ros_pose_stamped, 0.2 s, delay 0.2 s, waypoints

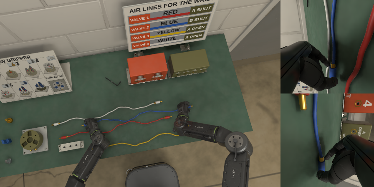R 575 -271 17, 15 -69 -71, 96 26 -5, 16, tips 12 19 104, 12 59 105, 5 37 62, -8 34 56, -18 32 50. L 577 323 17, 15 69 -71, -96 26 5, 16, tips 12 -19 104, 12 -59 105, 5 -37 62, -8 -34 56, -18 -33 50. Base. Camera 410 41 1263, 23 -4 -97, -18 -98 0
right_pose: {position: {x: 0.5754, y: -0.2712, z: 0.0167}, orientation: {x: 0.553, y: 0.740, z: -0.250, w: 0.290}}
right_gripper: {position: 0.0160}
right_thumb: {thumb_x: 0.0122, thumb_y: 0.0194, thumb_z: 0.1043}
right_index: {index_x: 0.0124, index_y: 0.0592, index_z: 0.1052}
right_middle: {middle_x: 0.0051, middle_y: 0.0367, middle_z: 0.0623}
right_ring: {ring_x: -0.0083, ring_y: 0.0340, ring_z: 0.0558}
right_little: {little_x: -0.0178, little_y: 0.0325, little_z: 0.0496}
left_pose: {position: {x: 0.5770, y: 0.3233, z: 0.0167}, orientation: {x: -0.553, y: 0.739, z: 0.252, w: 0.289}}
left_gripper: {position: 0.0160}
left_thumb: {thumb_x: 0.0122, thumb_y: -0.0194, thumb_z: 0.1043}
left_index: {index_x: 0.0124, index_y: -0.0592, index_z: 0.1052}
left_middle: {middle_x: 0.0052, middle_y: -0.0367, middle_z: 0.0623}
left_ring: {ring_x: -0.0084, ring_y: -0.0340, ring_z: 0.0558}
left_little: {little_x: -0.0182, little_y: -0.0326, little_z: 0.0503}
base: {forward: 0.0000, left: 0.0000, turn_left: 0.000}

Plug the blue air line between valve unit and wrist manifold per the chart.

right_pose: {position: {x: 0.5755, y: -0.2708, z: 0.0109}, orientation: {x: 0.553, y: 0.740, z: -0.249, w: 0.290}}
right_gripper: {position: 0.0163}
right_thumb: {thumb_x: 0.0121, thumb_y: 0.0193, thumb_z: 0.1043}
right_index: {index_x: 0.0126, index_y: 0.0600, index_z: 0.1054}
right_middle: {middle_x: 0.0047, middle_y: 0.0369, middle_z: 0.0620}
right_ring: {ring_x: -0.0085, ring_y: 0.0341, ring_z: 0.0554}
right_little: {little_x: -0.0174, little_y: 0.0324, little_z: 0.0505}
left_pose: {position: {x: 0.5769, y: 0.3227, z: 0.0099}, orientation: {x: -0.553, y: 0.740, z: 0.252, w: 0.289}}
left_gripper: {position: 0.0163}
left_thumb: {thumb_x: 0.0121, thumb_y: -0.0193, thumb_z: 0.1043}
left_index: {index_x: 0.0126, index_y: -0.0600, index_z: 0.1054}
left_middle: {middle_x: 0.0048, middle_y: -0.0369, middle_z: 0.0620}
left_ring: {ring_x: -0.0086, ring_y: -0.0335, ring_z: 0.0554}
left_little: {little_x: -0.0179, little_y: -0.0326, little_z: 0.0495}
